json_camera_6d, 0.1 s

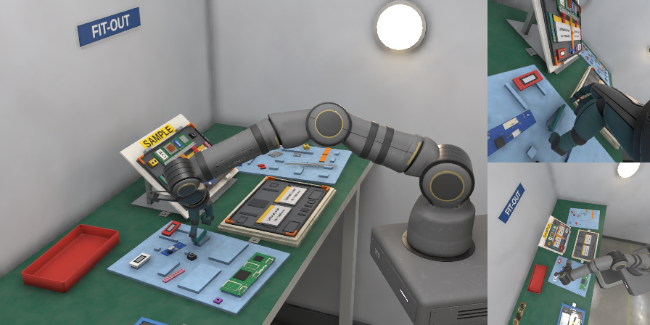R -97 157 1430, 0 91 42, 38 -39 84, 43, tips 13 1 100, 13 78 101, 6 36 62. Base. Camera 764, -3 -91 -41
{"arm": {"position": [-0.097, 0.157, 1.430], "rotation": [-0.924, -0.158, 0.349, 0.383, -0.387, 0.839], "gripper": 0.043, "thumb": [0.013, 0.001, 0.100], "index": [0.013, 0.078, 0.101], "middle": [0.006, 0.036, 0.062]}, "base": [0.000, 0.000, 0.000]}

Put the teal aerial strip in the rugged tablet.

{"arm": {"position": [-0.097, 0.160, 1.432], "rotation": [-0.924, -0.157, 0.348, 0.382, -0.388, 0.839], "gripper": 0.037, "thumb": [0.013, 0.007, 0.100], "index": [0.013, 0.072, 0.101], "middle": [0.006, 0.036, 0.061]}, "base": [0.000, 0.000, 0.000]}
